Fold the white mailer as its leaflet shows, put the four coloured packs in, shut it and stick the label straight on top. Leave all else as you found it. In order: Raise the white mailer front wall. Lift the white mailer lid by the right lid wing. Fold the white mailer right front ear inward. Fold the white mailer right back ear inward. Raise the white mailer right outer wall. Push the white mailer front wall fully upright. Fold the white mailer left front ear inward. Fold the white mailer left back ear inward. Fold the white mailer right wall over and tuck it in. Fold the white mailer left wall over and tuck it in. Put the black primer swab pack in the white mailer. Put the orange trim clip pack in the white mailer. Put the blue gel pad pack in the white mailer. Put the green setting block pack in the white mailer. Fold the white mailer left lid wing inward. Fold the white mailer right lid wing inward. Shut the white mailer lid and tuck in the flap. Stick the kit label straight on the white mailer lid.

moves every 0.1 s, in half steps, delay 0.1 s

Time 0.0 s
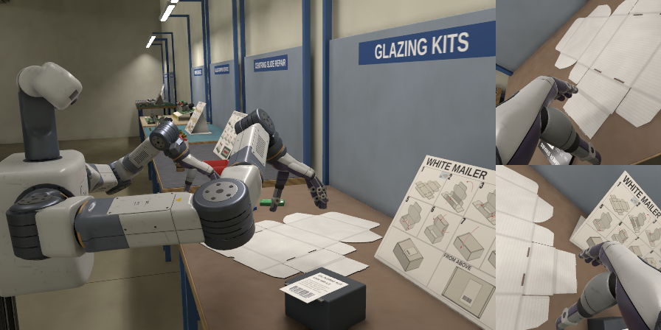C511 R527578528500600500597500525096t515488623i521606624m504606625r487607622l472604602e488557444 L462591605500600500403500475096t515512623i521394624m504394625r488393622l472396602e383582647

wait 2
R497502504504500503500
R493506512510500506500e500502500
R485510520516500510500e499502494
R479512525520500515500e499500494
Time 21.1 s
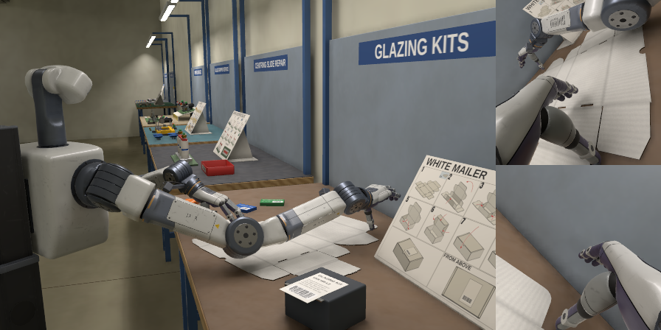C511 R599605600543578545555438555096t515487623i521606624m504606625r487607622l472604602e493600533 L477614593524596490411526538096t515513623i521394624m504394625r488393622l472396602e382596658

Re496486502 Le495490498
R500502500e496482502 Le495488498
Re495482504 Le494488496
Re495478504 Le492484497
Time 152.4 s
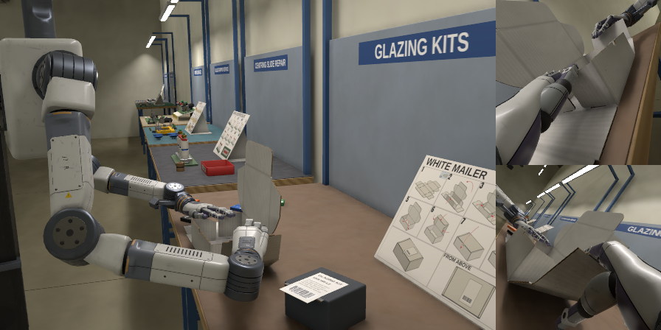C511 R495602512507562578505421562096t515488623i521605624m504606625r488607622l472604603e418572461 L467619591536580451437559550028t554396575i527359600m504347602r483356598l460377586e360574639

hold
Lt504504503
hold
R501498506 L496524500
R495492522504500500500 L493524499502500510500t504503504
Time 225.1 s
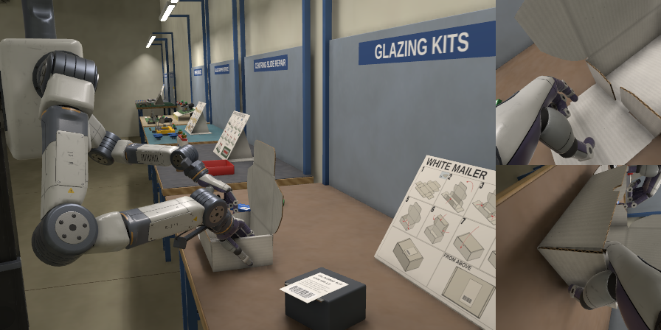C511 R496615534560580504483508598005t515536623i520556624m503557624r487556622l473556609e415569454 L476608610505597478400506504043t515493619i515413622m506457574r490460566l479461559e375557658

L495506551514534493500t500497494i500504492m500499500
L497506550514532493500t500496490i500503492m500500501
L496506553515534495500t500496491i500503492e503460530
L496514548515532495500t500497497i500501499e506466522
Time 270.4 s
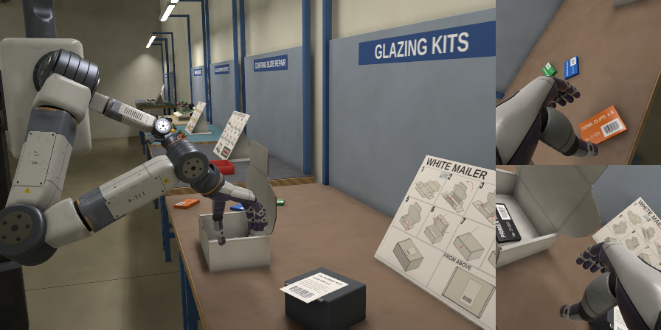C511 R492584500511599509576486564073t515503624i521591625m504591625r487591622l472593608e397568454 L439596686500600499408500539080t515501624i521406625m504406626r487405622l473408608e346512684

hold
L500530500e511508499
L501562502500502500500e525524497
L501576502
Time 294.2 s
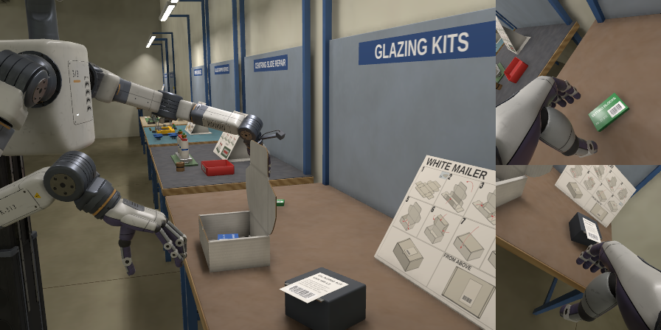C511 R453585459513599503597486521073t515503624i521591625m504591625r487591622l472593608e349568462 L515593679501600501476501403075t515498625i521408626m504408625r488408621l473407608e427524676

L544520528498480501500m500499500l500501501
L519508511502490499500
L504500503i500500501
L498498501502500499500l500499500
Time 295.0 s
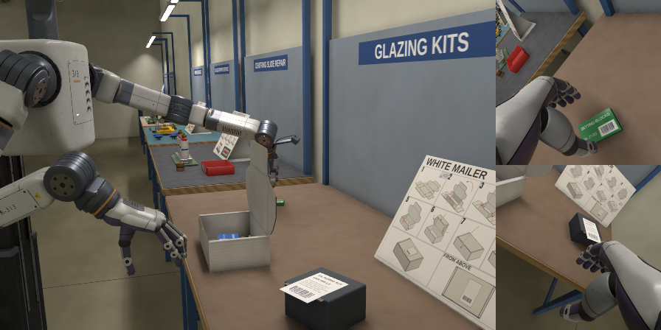C511 R453585459514599503597486521073t515503624i521591625m504591625r487591622l472593608e348568462 L522600683500600500488500401075t515498625i521408626m504408625r488408621l473407608e438527664

L496572500e509526472
L496564500
L498550501
L500532500
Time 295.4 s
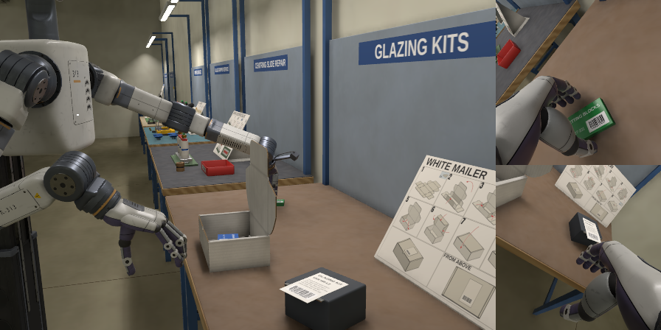C511 R453585459513599503597486521073t515503624i521591625m504591625r487591622l472593608e348568462 L521614683500600500487500401075t515498625i521409626m504408625r488408621l473407608e440533658

L500512500
hold
Lt500499500m500502500r500503500l500503501
Lt500489500i500510500m500512500r500513500l500512501
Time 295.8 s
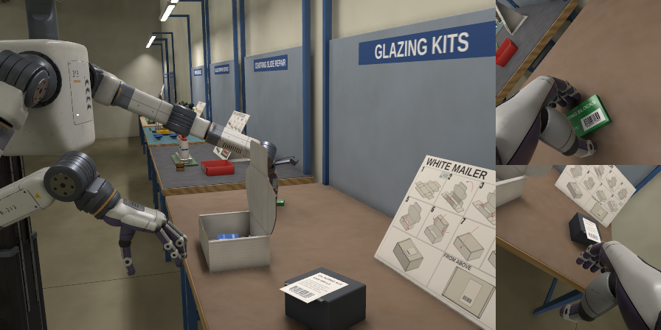C511 R453585459513599503597486521073t515503624i521591625m504591625r487591622l472593608e349568462 L521617683500600500487500401075t515498625i521409626m504408625r488408621l473407608e441535655

Lm500512500l499512501
Lt500490500i500510500m500512500r500512500l499510500
Lt500490500i500511500m500512500r500512500l499510500
Lt500490500i500512500m500511500r500510500l500504500
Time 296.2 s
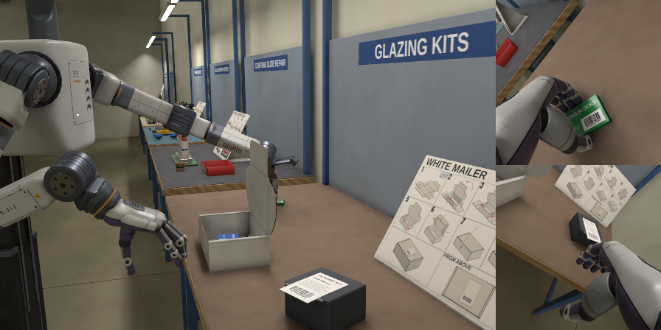C511 R453585459513599503597486521073t515503624i521591625m504591625r487591622l472593608e349568462 L521617683500600500487500401052t515488625i521419626m504422625r488422621l472421609e441535655

Lt500501500i500508500m500501500r500501500l500503500
Lt499494499i500500499m500500499r500501500
Lt500485498i500501499m500500499
Lt500481497i500503499m500503499r500502499
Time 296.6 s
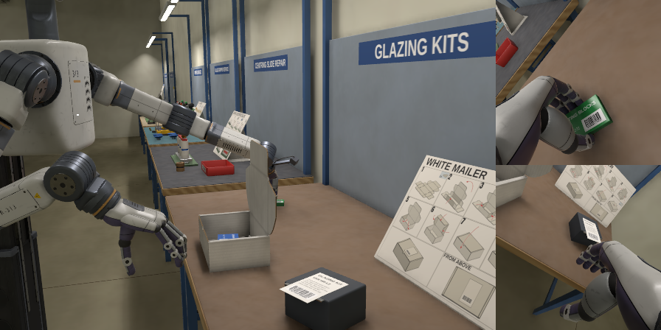C511 R453585459513599503597486521073t515503624i521591625m504591625r487591622l472593608e349568462 L521617683500600500487500401047t515487625i521425626m504425625r487426622l472426610e441535655

Li500506499m500504499r500503499
Lt500482497i499511498m500509498l500504500
hold
hold
L500468500t499482497
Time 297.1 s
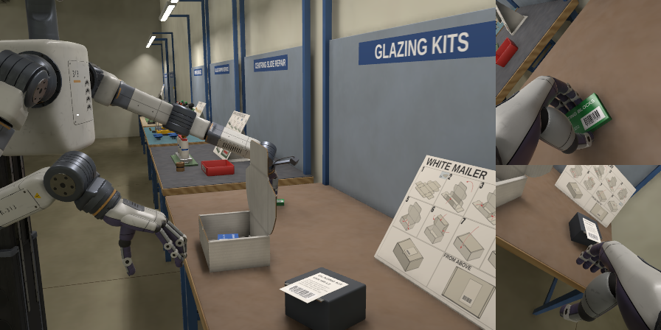C511 R453585459513599503597486521073t515503624i521591625m504591625r487591622l472593608e349568462 L521617683500600500487500401045t516485624i521424625m503425625r487426621l472429610e441535655

L498434496
L487414482500506500500
L472420460500514500500
L453442438502522499500e451470570
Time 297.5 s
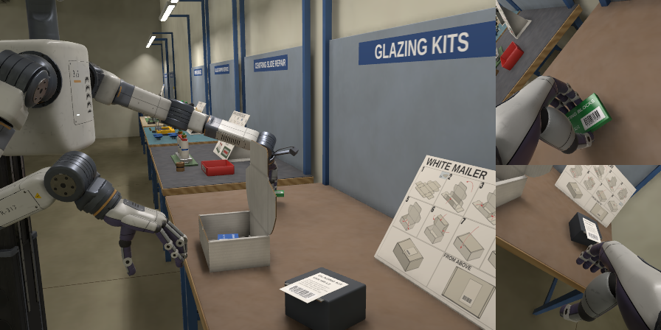C511 R454585459513599503597486521073t515503624i521591625m504591625r487591622l472593608e348568462 L520606682500600500486500401045t516485624i520425625m503425625r487426621l472429610e437530663

L442468419502528499500e452476558
L436484411500530500500
L435488409500530500500
L436492411500530500500
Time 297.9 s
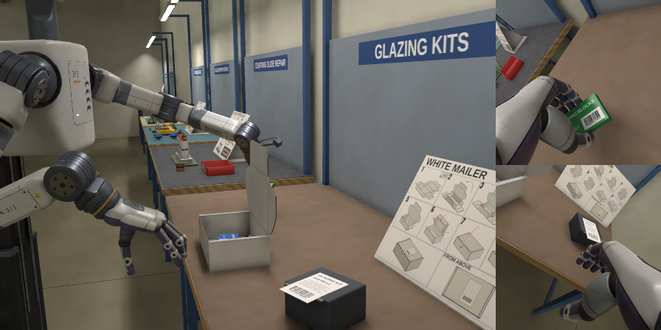C511 R453585459514599503597486521073t515503624i521591625m504591625r487591622l472593608e349568462 L509597666502600502468502405045t516485624i520425625m503425625r487426621l472429610e427525676

L435492409500532500500
L435490409500532500500t498482497i500510499
L435490409500532500500e486500509
L438490410502532499500e492500506
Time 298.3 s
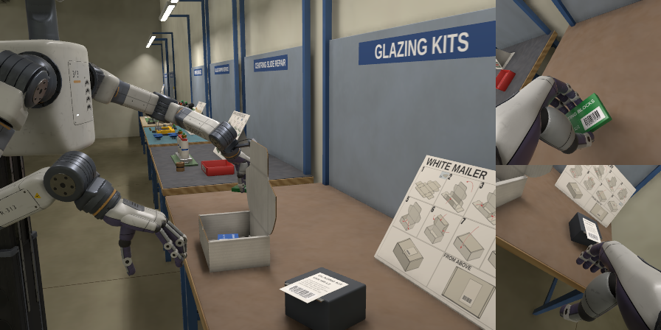C511 R453585459514599503597486521073t515503624i521591625m504591625r487591622l472593608e349568462 L495594648503600502447504415045t516485624i520425625m503425625r487426621l472429610e421526680

L438490410501532497500e499504498
L438490410500530500500e504508494
L437490408500530500500e510512489
L443490407502532499500
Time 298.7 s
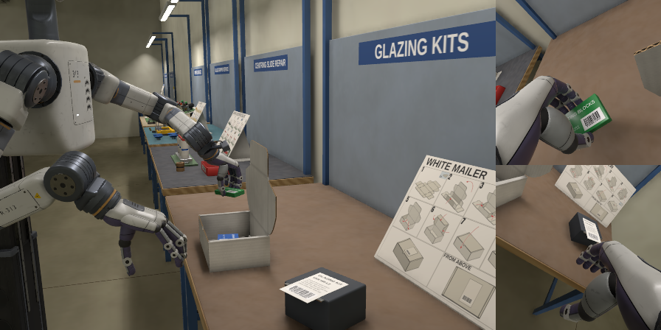C511 R453585459513599503597486521073t515503624i521591625m504591625r487591622l472593608e349568462 L481592629505600502429505430045t515485624i521425626m503426625r487426621l472429610e420526680

L448492405502532499500
L462494401502532499500
L475496395502534499500e547524449
L491498392502534499500e553520439
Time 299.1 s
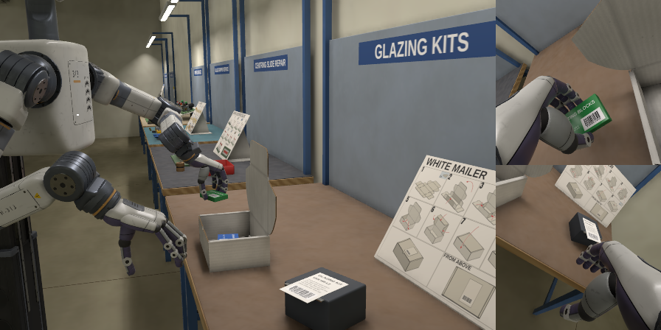C511 R453585459513599503597486521073t515503624i521591625m504591625r487591622l472593608e349568462 L470590608507600503415507448045t515485624i521425626m503426625r487426621l472429610e426532674

L505498389500532500500e554518432
L517502395500530500500e551516430
L526502395501532497500e549510430
L530502395501532497500e545506428
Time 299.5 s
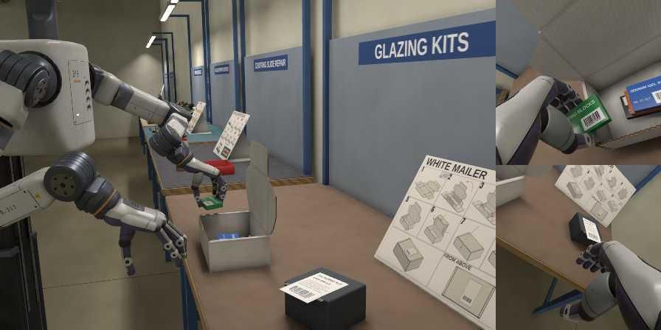C511 R453585459513599503597486521073t515503624i521591625m504591625r487591622l472593608e349568462 L471590585508600502405508470045t515485624i521425626m503426625r487426621l472429610e437536660

L532506399500530500500e539504428
L538522411500524504500e530504437
L542540429500518509500e521508446
L538556462499508512500e508514465
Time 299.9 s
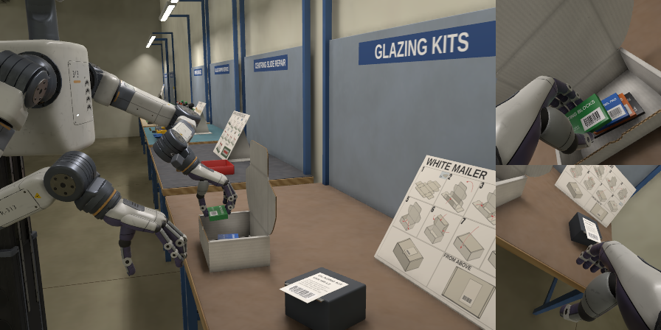C511 R453585459513599503597486521073t515503624i521591625m504591625r487591622l472593608e349568462 L477592564508600501401508491045t515485624i521425626m503426625r487426621l472429610e445537645

L527560492497500512500e497518484
L516552506e491516495
L504536505
L499518503
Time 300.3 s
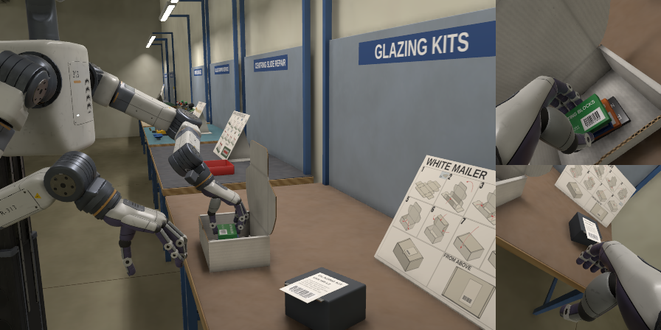C511 R454585459513599503597486521073t515503624i521591625m504591625r487591622l472593608e349568462 L483604559500600500400500494045t515485624i521425626m503426625r487426621l472429610e446540639

hold
hold
L500500500
Lt499486498i500507499m501505499r501502500
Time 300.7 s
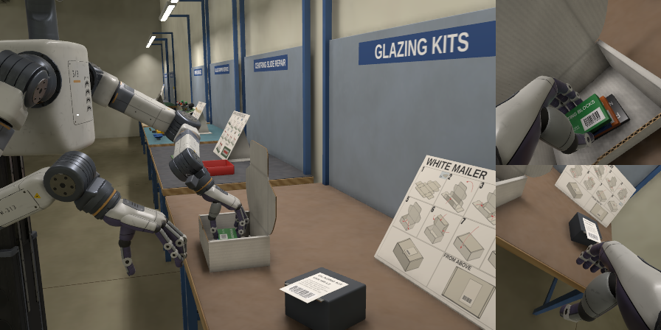C511 R453585459513599503597486521073t515503624i521591625m504591625r487591622l472593608e349568462 L483606559500600500400500494045t515485624i521425626m503426625r487426621l472429610e445541639

L500500500t499495500i500502500m500502500r500501500
Lt500501500i500499500m500499500r500499500l500499500
Lt500503500i500497500m500497500r500497500l500496500
Lt500504500i500495500m500495500r500495500l500494500
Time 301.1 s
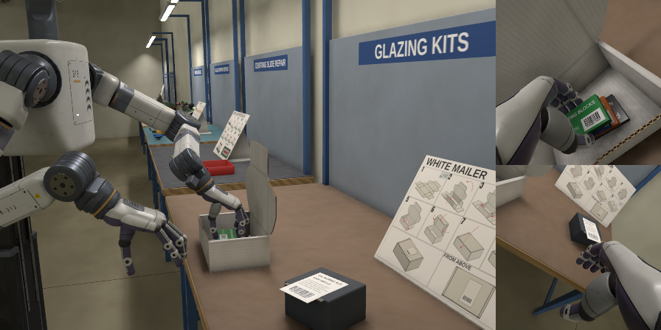C511 R453585459513599503597486521073t515503624i521591625m504591625r487591622l472593608e349568462 L483606559500600500400500494048t515487625i521424626m503424626r487425622l472429610e445541639

Lt500509500i500488500m500489500r500489500l500483500
Lt500505500i500491500m500491500
hold
Rt500501500i500499500r500497500l500497501 L500494500t500499500
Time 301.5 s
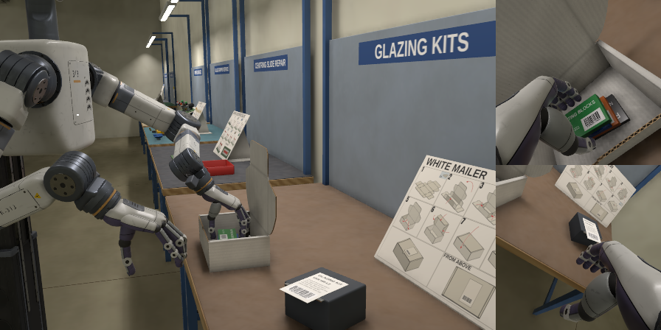C511 R453585459513599503597486521073t515503624i521591625m504591625r487591622l472593608e349568462 L483606559500600500400500494065t515494625i521413626m504414626r487414622l472412610e445541639

Rt500508500i500495500m500498500 L495468498501500497500i500501500
R502500504499498498500t500503500i500497500m500497500 L487438502499502494500t500497500i500503500m500502500r500502500l500502500
R506500522494486496500t500511500i500494500m500496500 L473424522492502488500e497472546
R511502541489474492500t500502500m500496500r500496500l500497500 L461428549484502485500t500497500i500499500
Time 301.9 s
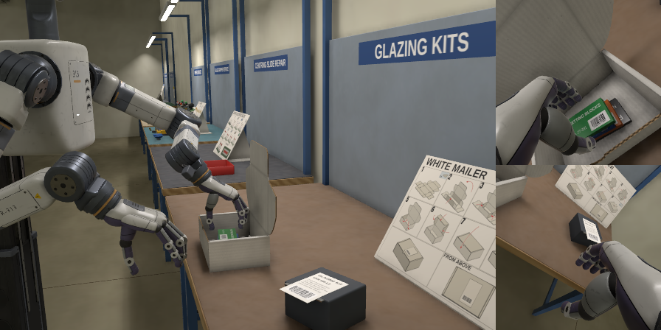C511 R454585459514599502596486522065t515508624i521587625m504589625r487589622l472590609e348568462 L482597559504600499400504495062t515492625i521415626m504414626r487414622l473413610e446539640

R514500553486468489500t500505500m500499500 L465450581474500488500t501488499i500504499m500504499
R515500555486466489500t500498500m500497500 L473470606465498497500t500498500i500501500m500501500r500503500l500503500e414472645
R513500551487466491500 L477480615462498500500t500490499i500507499m500504499e392460646
R514502549487466491500t500501500i500497500m500495500r500496500l500496500 L479480614461498501500t500504500i500501500m500501500l500502500e376448636
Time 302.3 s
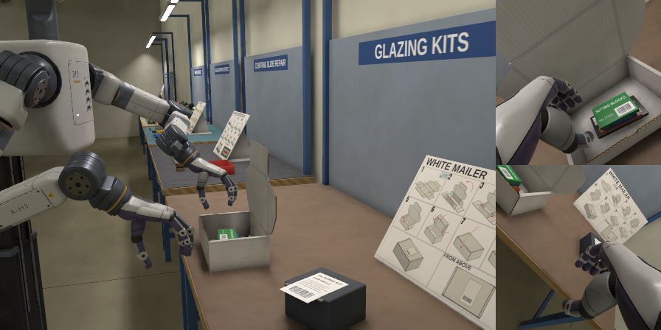C511 R457585470521598496587483546058t515511624i521584625m504586625r487585622l473587609e349567460 L475587577510597479401509493053t515485624i521417626m504417625r487417622l473415610e436534663

R513504547486466489500t500501500i500499500m500500501 L483484603462498500500t500503500e375446610
R514504544486466489500t500509499i500495500m500499500 L492486595462496500500t500502500i500500501r500502500l500502500e382444587
R514502544487468491500t500502500i500498500m500497500 L505490586462496500500t499500500i500502500m500502500
R514502544487468491500t500507499i500495500r500496500l500497500 L519494573462496500500t500499500i500502500
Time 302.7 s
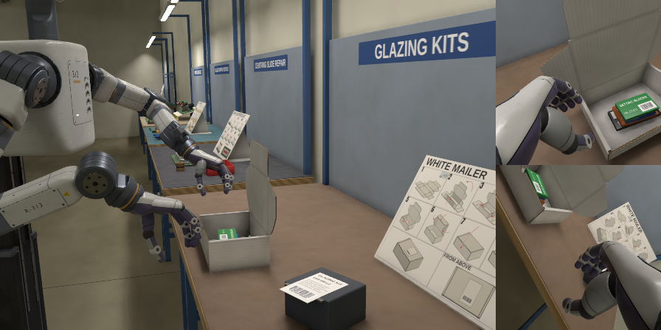C511 R460585480530595492571483568052t515515624i521580625m504583625r487581622l473583609e353566456 L473583597511588453401506489053t515486624i521419626m504419625r487419622l473417610e410522688

R514504544486466489500t500501500i500497500m500496500 L529498561462496498500
R514504544486466489500t500505500m500499500l500497500 L536500554461496496500m501500500r500503500l500502500
R514502544487466491500t501514498i500493499m500496499e531498485 L540500547462496498500t500493500i500504500m500501500
R514502544487466491500t500501500i500499500m500499500r500496500l500496500e536500487 L542502547462496498500t500498500i500502500m500503500
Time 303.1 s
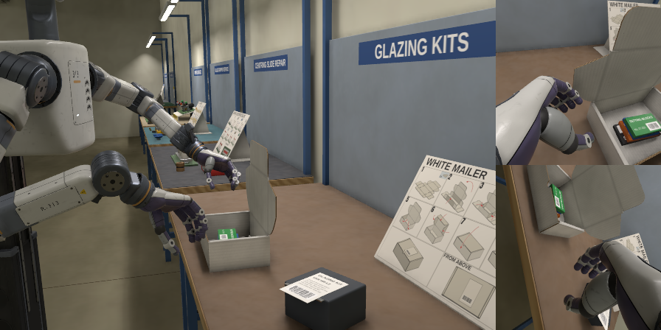C511 R464586489539592491551487585044t515519624i521577625m504579625r487578622l473580609e358565452 L479582609514571431401504484050t515486624i521421626m504420625r487421622l473419610e397517694

R512504545487466491500t501508499i500494500m500495500 L547506544463496496500t501490499i500506499
R512504545489468490500t500497501i500501501m500500501 L552510540463496497500t500502500i501500500
R515502546488466488500t500508499i500495500m500498500 L569512529466496498500t500502500i500499500
R515502546486466489500t499497501i500498500m500496500r500497500l500496500 L587518516472496498500t499503500i500499500m500501500r500501500l500502500
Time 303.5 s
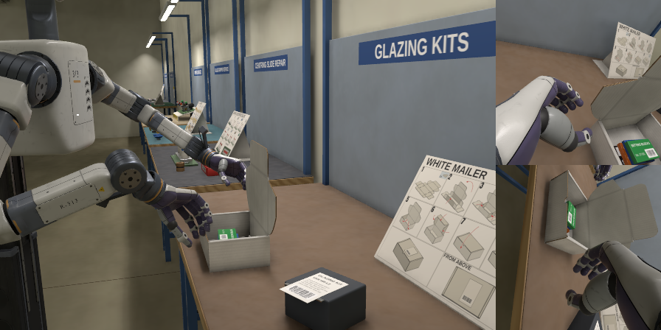C511 R467586499548587493528493596034t516526624i521572625m504576625r487574622l473576609e366565449 L490583618516549415402500481041t515480624i521425625m504423625r487422622l473420609e394524693

R517504545487466491500m500495500r500497500 L591522497484498499500
R518506547487468491500m500495500 L577522486496498500500
R521512554487468491500t500504500i500497500m500500499e555512514 L547512487
R525522563489468490500t500499500i501500500m500499500e558520528
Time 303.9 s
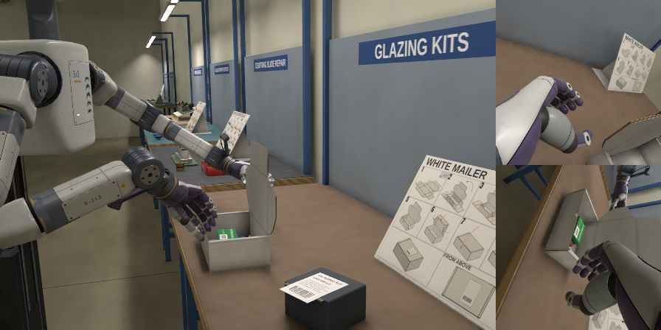C511 R471587509556583496504502600032t515524624i521570625m504571625r487571622l473573609e377565447 L507587616517540410402499480043t515482624i521424625m504424625r487423622l473422609e406533685

R535540570492476493500t500499500i500501500e556528544
R544560570494486496500
R550572567
R551572560
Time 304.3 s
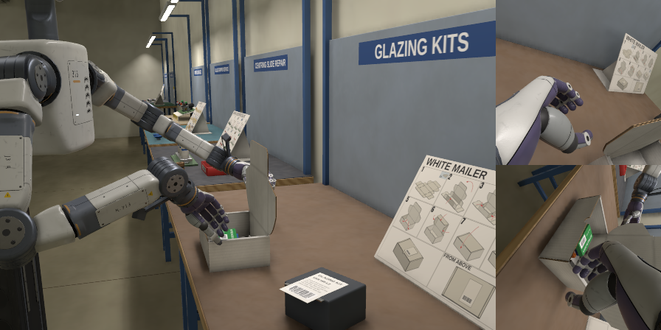C511 R480596524560580500488508599030t515524624i520566624m504571625r487571622l473573609e389570456 L508587617518541410402499480043t515482624i521424625m504424625r487423622l473422609e407534684

R544578541i501509503
R542582522497500504500t500501500i502510503r500498500l500499500
R538586511t501505499i502507502m501502501
R512506501499500503500t500501500i501513502m501504503r500499500 L513508500t503502501
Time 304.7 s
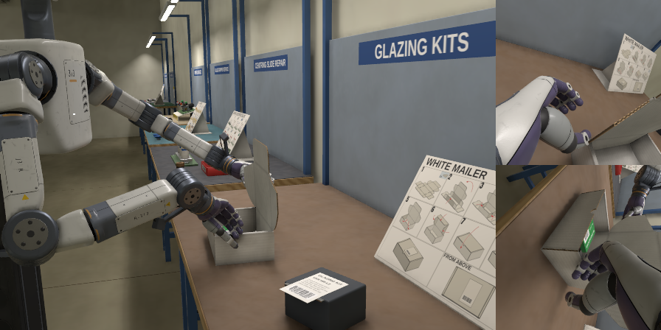C511 R488601532562578506487503599024t515524624i519559623m502566622r487570622l473572609e396573465 L506586616518541411402500480041t512480624i521424625m504424625r487423622l473422609e408534684

R503504496495502504500t500499500i502515503m502504504 Lt504503501
Rm502505504r500501500 L512506501
Ri501503501m501501501 Lt501501500
Ri500498499 Lt499500500
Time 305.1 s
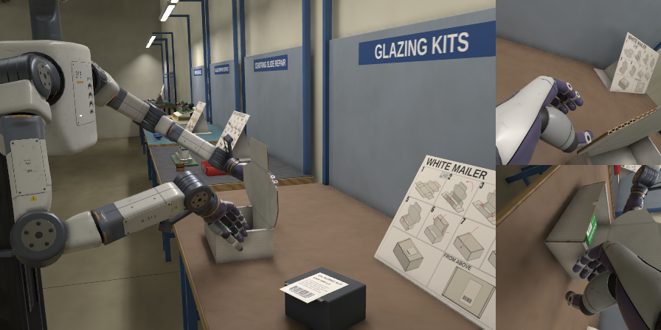C511 R490603532561579506487503599033t515524624i521573626m504570626r487570622l473572609e397574464 L509588617518541410402499480044t516483625i521424625m504424625r487423622l473422609e407534684

R495496498499500498500i500497499 Lt499499500
R504504498t500504500i500493499m500493499r500495500l500495500
R506512499498500501500i500496500 L502502499
R504514500t500504500i500496500m500494499r500495500l500495500 L495496498
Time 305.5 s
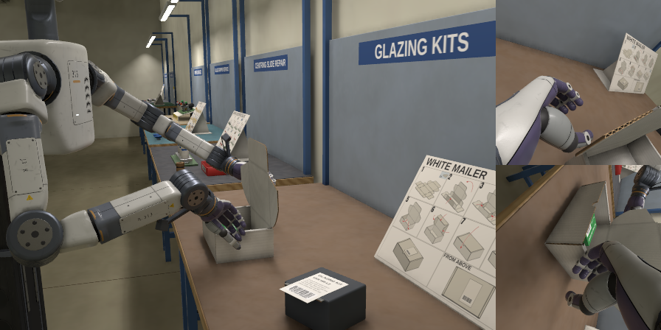C511 R489602532562579505487504599027t515526624i521568625m504567626r487568622l473569609e397573464 L508587617518541411402499480043t515482624i521424625m504424625r487423622l473422609e407534684

R500514500498500501500t500504500i500496500m500495500r500495500l500496500
R500516500i500496500m500495500r500495500l500496500 L496496500
R503518501497502499500t500504500i500496500m500495500r500495500l500496500
R505520502t500504500i500496500m500495500r500495500l500496500 Lt500501500
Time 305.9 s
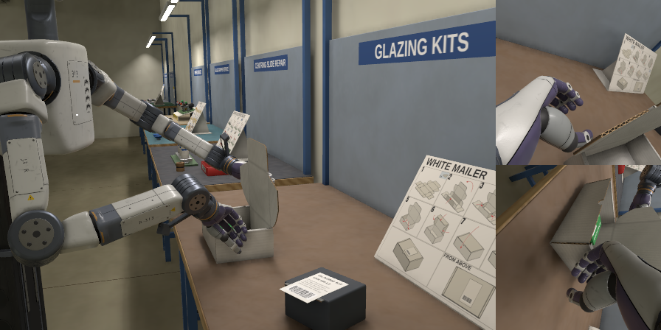C511 R489606532561579504487505599017t515530624i521563625m504559625r487562622l473564609e397574465 L507586617518541411402499480042t515481624i521424625m504424625r487423622l473422609e407533685

R503522501496500502500t500504500i500496500m500495500r500495500l500496500
R504518500496500502500t500504500i500496500m500495500r500495500l500496500
R503516501t500504500i500496500m500495500r500495500l500496500
R503516501498500501500t500504500i500495500r500495500l500496500
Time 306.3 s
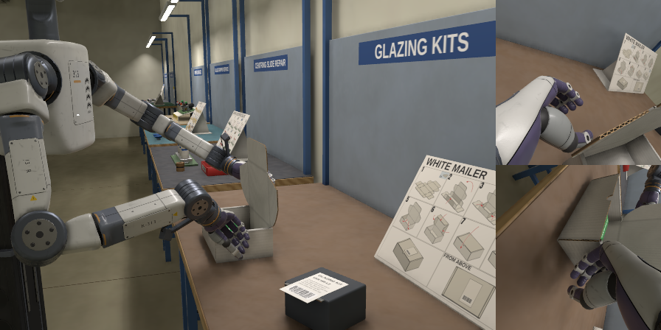C511 R490610532561579502488507599006t515535624i521559625m504553625r487556622l473559609e397574466 L507586617518541411402499480043t515482624i521424625m504424625r487423622l473422609e407533685

R502516499t500504500i500495500l500496500
R504516500497500499500t500504500i500495500m500499500l500496500e497504512 L500500500
R504518500t500504500i500495500
R503516501498502501500t500504500
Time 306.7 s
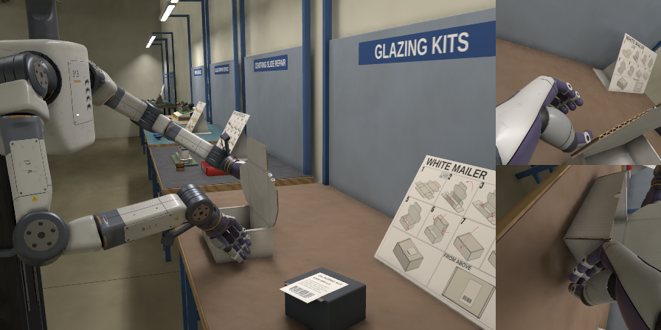C511 R491613532561579501488508599000t515539624i521553626m504551625r487551622l473554609e397575468 L507586617518541411402499480043t515482624i521424625m504424625r487423622l473422609e407533685

R500510500t500506498i499496498m500498499
R500504500498500501500t501516494i499491496m500496498
Rt502519492i499490495m500495497
Rt501508497i499494498m500498499
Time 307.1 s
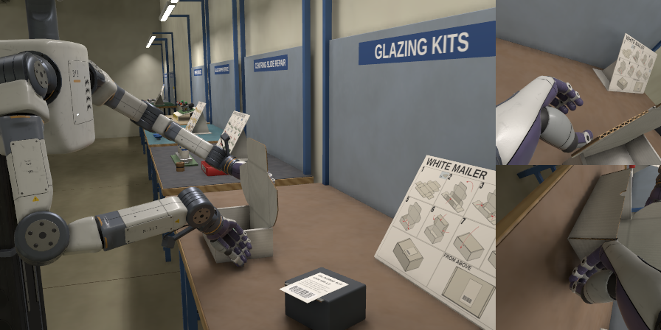C511 R491615532560580500488509599000t515543624i521551625m504549625r487551622l473553609e397575469 L507586617518541411402499480043t515482624i521424625m504424625r487423622l473422609e407533685

Rt501501500i499497500m501500500
Ri499498499
Ri500497499
Rm500499500
hold
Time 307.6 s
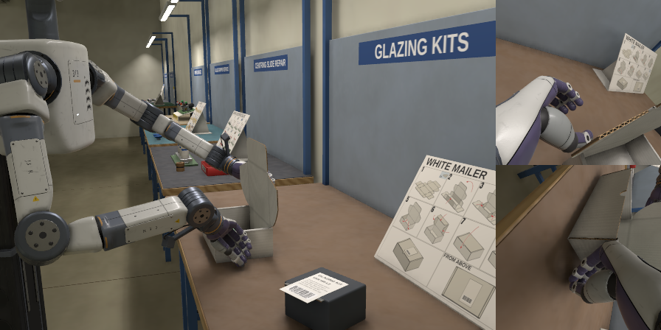C511 R491615532560580500488509599000t515542624i521552626m505550625r487551622l473553609e398575469 L507586617518541411402499480043t515482624i521424625m504424625r487423622l473422609e407533685

Rt500502499
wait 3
R500498500
hold
Rt500503499
hold
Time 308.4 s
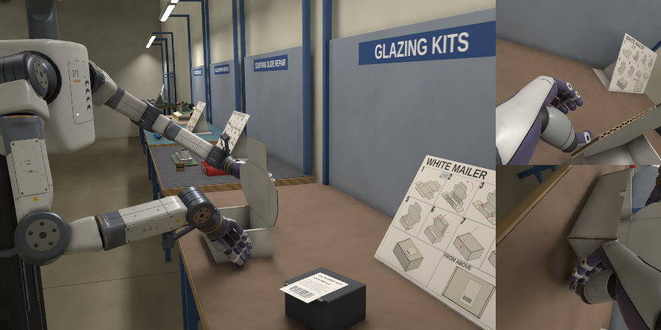C511 R491615532560580500488509599000t515542624i522551626m504549625r487551622l473553609e398575469 L507586617518541411402499480043t515482624i521424625m504424625r487423622l473422609e407533685

hold
R501474493t500502499i500498499m500500499 L504500509501498497500
R501448488t501499500i499501500m500504500r500503500l499503500 L509502518500496496500
R501426484t500492500i500509500m500510500r500508500l498509500 L509502524501494497500
R500420487t500494501i500507500m500508501l500506500 L508502523501494497500
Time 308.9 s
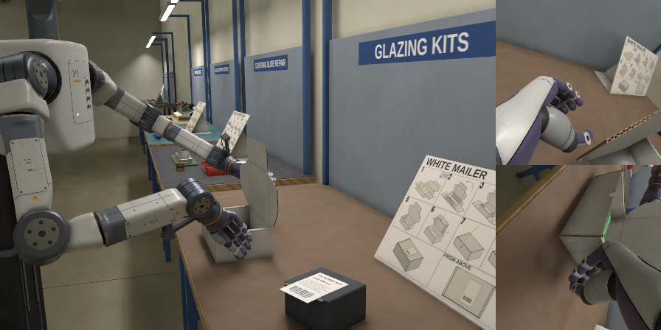C511 R491608531560580500488509599000t515541624i521552626m504552625r487553622l472555609e398574467 L508587619520541411402501478043t515482624i521424625m504424625r487423622l473422609e406534685

R498418496t500489501i500512500m500512501r501508500l500509500 L507500514
R493428514500498500500t500495500i500505500m500505500r500506500e521494503 L502502504
R487456544500496500500t500490500i500509500m500509500r500510500l500509500e518506525
R482486570500496500500t500496500i500503500m500503500r500505500l500505500
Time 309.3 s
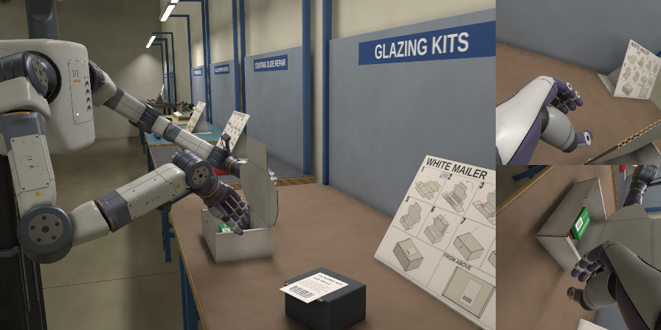C511 R490592531561579500487509599017t515531624i521563626m504563625r488563622l472565609e402571464 L509587621523541412403502476043t515482624i521424625m504424625r487423622l473422609e405535685

R480502576500496500500t500491500i500509500m500509500r500509500l500509500
R485504562500496500500
R490504536
hold
